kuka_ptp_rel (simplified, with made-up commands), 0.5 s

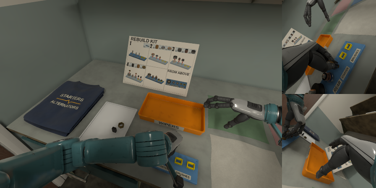R joints 109 34 -143 72 -143 -51 -127, 574 -133 139, 12 56 -82, 18 80 57, 96, tips 15 -12 123, 21 106 124, 4 106 125. L joints 42 18 -63 126 9 -98 48, 405 14 69, 6 4 -100, -93 38 -4, 9, tips 15 -34 124, 22 -56 125, 3 -60 126. Torso joints 282. Base. Head 20 41. Camera 157 29 545, 71 26 -66, 34 -94 0

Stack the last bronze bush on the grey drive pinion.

L: GRIP(25.9)
L: SET_thumb({thumb_x 0.4, thumb_y 11.2, thumb_z 0.6})
L: SET_index({index_x 0.1, index_y -11.9, index_z 0.1})
L: SET_middle({middle_x -0.1, middle_y -11.1, middle_z -0.2})
